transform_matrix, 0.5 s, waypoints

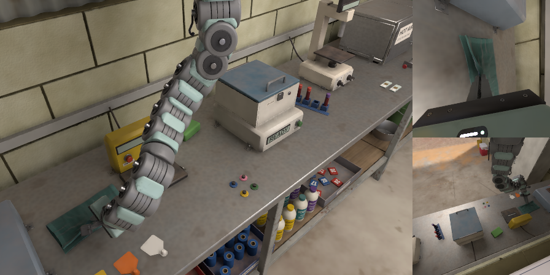R 548 109 43, 36 -62 -70, 35 -60 72, 4. Base. Camera 445 781 855, -28 -72 -64, -93 37 0
matrix: 0.865 0.349 0.360 0.548 0.501 -0.602 -0.621 0.109 0.000 0.718 -0.696 0.043; gripper: 0.004
base: 0.000 0.000 0.000

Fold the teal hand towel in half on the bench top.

matrix: 0.846 0.370 0.383 0.544 0.533 -0.588 -0.609 0.117 0.000 0.719 -0.695 0.027; gripper: 0.016
base: -0.001 0.000 0.000
